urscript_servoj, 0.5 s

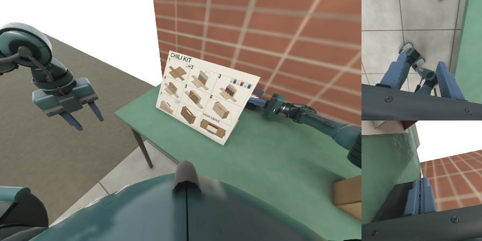R joints 63 47 -92 37 14 68 -28, 625 -345 883, 56 83 -7, 4 5 100, 0. L joints 121 71 -110 125 -76 93 -87, 351 291 1002, 0 0 -100, 65 -76 0, 50. Torso joints 361. Base. Head 2 48. Camera 108 3 1287, 67 2 -74, 3 -100 0
servoj([1.1015, 0.8214, -1.6030, 0.6397, 0.2446, 1.1946, -0.4897]) # right
rq_move(254) # right
servoj([2.1168, 1.2444, -1.9163, 2.1837, -1.3293, 1.6202, -1.5174]) # left
rq_move(139) # left
set_torso([0.361])
set_base([0.000, 0.000, 0.0000])
set_head([0.0342, 0.8383])

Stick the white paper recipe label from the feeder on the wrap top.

servoj([1.1637, 0.9021, -1.6022, 0.7792, 0.2123, 1.1259, -0.4392]) # right
set_base([0.000, 0.000, -0.0003])
set_head([0.0323, 0.8372])
